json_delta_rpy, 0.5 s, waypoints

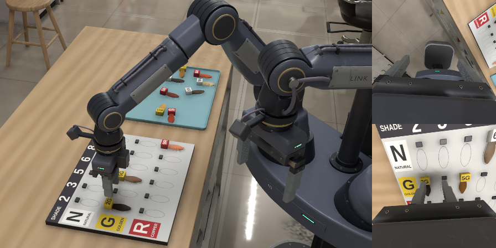R 555 -259 901, 0 0 -100, -74 -67 0, 36. L 432 109 1153, 0 0 -100, 0 -100 0, 110. Camera 952 540 1748, -49 -63 -59, -80 59 3

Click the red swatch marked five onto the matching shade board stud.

{"right": {"position": {"x": -143.6, "y": -127.2, "z": 16.3}, "rotation": {"roll": -0.2, "pitch": 0.1, "yaw": -4.1}}, "left": {"position": {"x": -0.2, "y": -0.5, "z": 0.1}}}
